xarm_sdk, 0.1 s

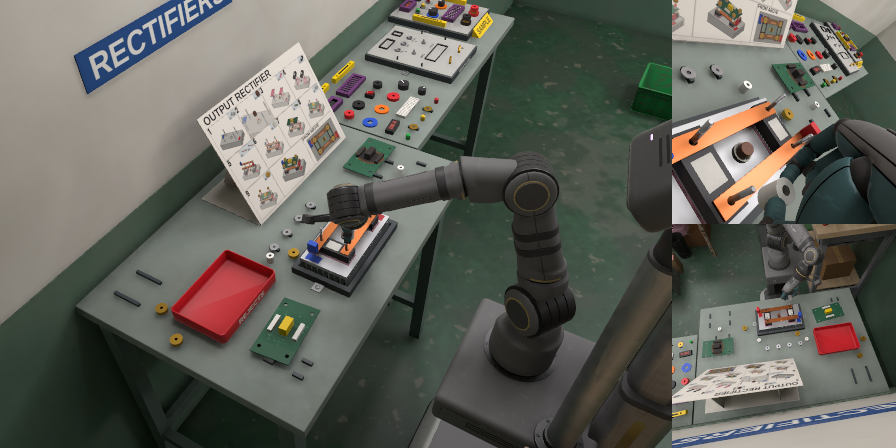R 463 5 129, 0 0 -100, 26 -96 0, 6, tips 14 26 90, 15 51 91, 5 37 53. Base. Camera 65 777 1032, 35 -62 -71, -87 -49 0
arm.set_servo_cartesian([463.2, 4.7, 128.6, 179.8, 0.0, 15.2])
arm.set_gripper_position(61)
arm.move_thumb(14.4, 25.8, 90.0)
arm.move_index(15.0, 51.1, 91.5)
arm.move_middle(5.1, 37.3, 53.1)
base.move(0.0, 0.0, 0.0)

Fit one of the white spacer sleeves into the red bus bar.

arm.set_servo_cartesian([470.5, 2.0, 126.5, 179.8, 0.1, 15.2])
arm.set_gripper_position(0)
arm.move_thumb(14.9, 30.7, 87.9)
arm.move_index(15.9, 45.9, 88.7)
arm.move_middle(5.1, 36.9, 53.4)
base.move(-0.1, 0.0, 0.0)
